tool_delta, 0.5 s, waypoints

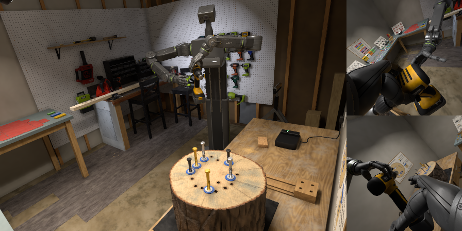R 68 341 1476, 98 1 -21, -21 5 -98, 81, tips 14 -26 95, 20 110 92, 4 111 99, -12 107 95, -29 96 80. L 122 276 1407, -2 98 18, 99 0 10, 47, tips 12 -10 105, 18 -70 106, 3 -70 106, -10 -70 102, -23 -83 88. Base. Camera 1566, -5 38 92, 99 12 0

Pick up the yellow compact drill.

R501528572501499505500i500500501m500500500r500500500l500500500 L501501494500500500485t503465490i499520496m500511498r500505499 B500500500
